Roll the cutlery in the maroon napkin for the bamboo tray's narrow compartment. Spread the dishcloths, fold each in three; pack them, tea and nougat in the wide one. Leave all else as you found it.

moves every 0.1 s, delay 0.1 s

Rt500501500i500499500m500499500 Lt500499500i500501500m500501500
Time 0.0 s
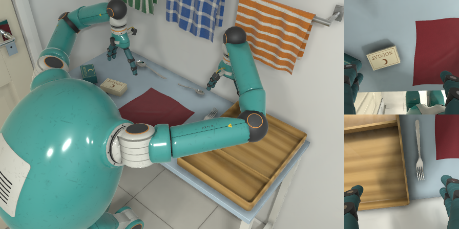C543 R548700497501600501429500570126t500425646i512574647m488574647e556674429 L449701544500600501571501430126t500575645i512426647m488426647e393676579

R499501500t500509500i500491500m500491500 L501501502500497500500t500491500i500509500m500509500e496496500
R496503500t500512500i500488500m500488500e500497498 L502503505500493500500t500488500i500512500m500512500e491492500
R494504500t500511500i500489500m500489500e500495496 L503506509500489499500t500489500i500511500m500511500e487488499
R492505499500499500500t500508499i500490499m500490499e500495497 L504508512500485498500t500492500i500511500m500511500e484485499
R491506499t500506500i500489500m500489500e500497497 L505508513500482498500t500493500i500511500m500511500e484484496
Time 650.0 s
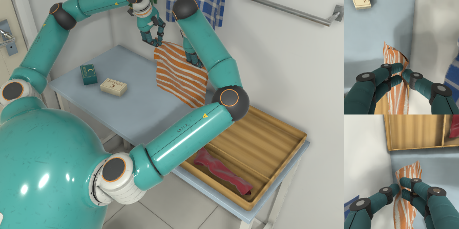C543 R523663496527591532441542431000t500488645i512505646m488504647e535641415 L486663527527591532559458569000t500510645i512494646m488494646e405642528

B500475501
L500500499 B500472500
B500470500
B500468500
B500466501
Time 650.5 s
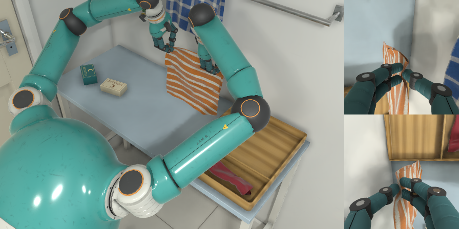C543 R534663486527591532441542431000t500488645i512505646m488504647e546641406 L497664517527591532559458569000t500510645i512494646m488494646e416642519

B500464501
B500463500
B500463500
B500463501
B500462501
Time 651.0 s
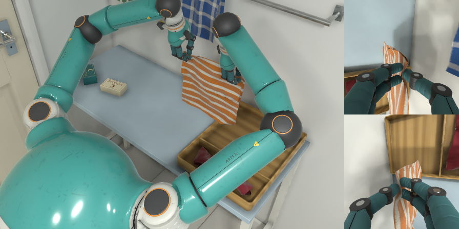C543 R550663473527591532441542431000t500488645i512505646m488504647e561641393 L513663504527591532559458569000t500510645i512494646m488494646e431642506

B500463500
B500464500
B500465500
B500466501
B500469501
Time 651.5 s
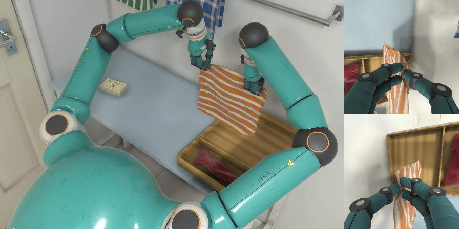C543 R565663460527591532441542431000t500488645i512505646m488504647e577641380 L528664491527591533559458569000t500510645i512494646m488494646e446642493

B500471500
B500474500
B500476500
B500479500
B500483500
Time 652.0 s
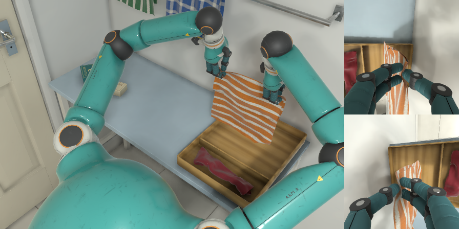C543 R576663451527591532441542431000t500488645i512505646m488504647e589641370 L539663482527591533559458569000t500510645i512494646m488494646e458642483

B500487501
B500490501
B500494500
hold
L499500501
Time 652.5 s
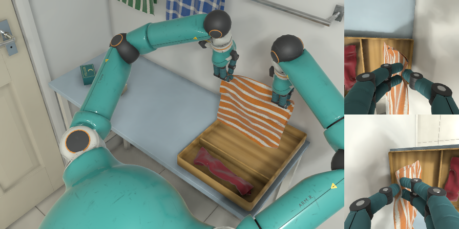C543 R581663447527591532441542431000t500488645i512505646m488504647e594641366 L544663478526591533558458569000t500510645i512494646m488494646e463642478

hold
hold
hold
hold
hold
R500504497 L501504497
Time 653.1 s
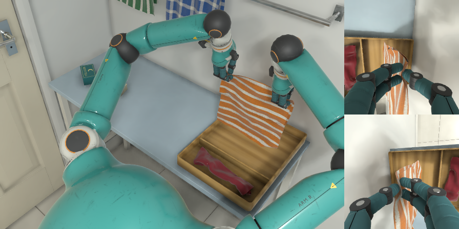C543 R581663447527591532441542431000t500488645i512505646m488504647e594641366 L543663478527591533558458569000t500510645i512494646m488494646e463642478

R501508495 L503508495
R502512494500501500500 L504512494500501500500
R502515495 L504515495
R501517498 L502517497
R501519500 L501518500
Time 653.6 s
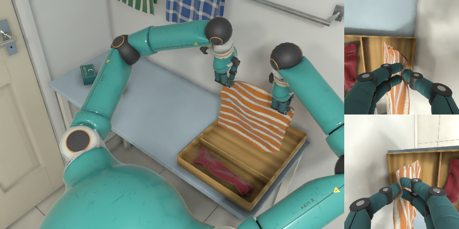C543 R581668445527591532441542431000t500488645i512505646m488504647e596643363 L545669476527591532559458569000t500510645i512494646m488494646e464644479

R501518502 L501517502
R502516503 L502516503
R505515504 L504515504
R506514507 L506514507
R508513509 L508513509
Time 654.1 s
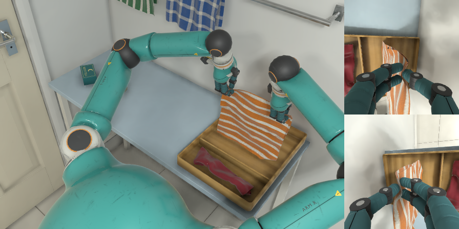C543 R582677446527591532441542431000t500488645i512505646m488504647e598647363 L546678477527591532559458569000t500510645i512494646m488494646e464649481

R509511511 L509513511
R510511512 L510512512
R511512512 L510511513
R510512511 L510511512
R509512511 L509512511
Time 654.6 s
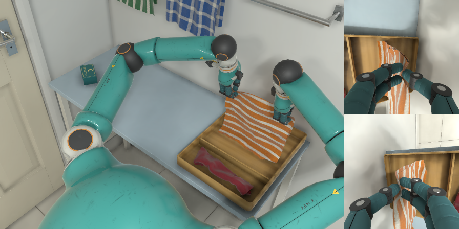C543 R588684452527591532441542431000t500488645i512505646m488504647e599651366 L551685483527591532559458569000t500510645i512494646m488494646e466653482

R509512510 L509512510500500499500
R509512510 L509513510
R509513510 L508513510
R508513510 L508512510
R508512510 L508512510
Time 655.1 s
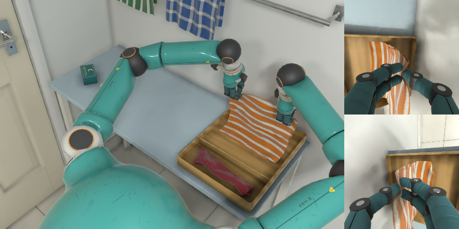C543 R593691458527591532441541431000t500488645i512505646m488504647e598655369 L556692489527591532559458569000t500510645i512494646m488494646e469657482

R509512509 L509512510
R509512510 L509512510
R509512510 L509512510
R508512509501500499500 L508513510
R508513509 L508513510
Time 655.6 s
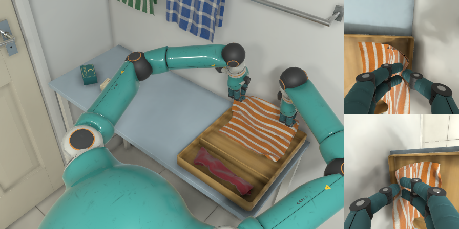C543 R598698464527591532441542431000t500488645i512505646m488504647e598660373 L561699495527591532559458569000t500510645i512494646m488494646e473661481

R509513510 L508512510
R509512510 L508512510
R508511509 L508511509
R507510508 L507510508
R505508506 L505507507
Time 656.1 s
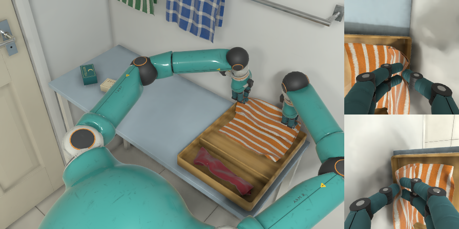C543 R602705469527591532441542431000t500488645i512505646m488504647e596663376 L566705500527591532559458569000t500510645i512494646m488494646e476664480

R503505504 L503505505
R502502502 L502503502
hold
hold
hold
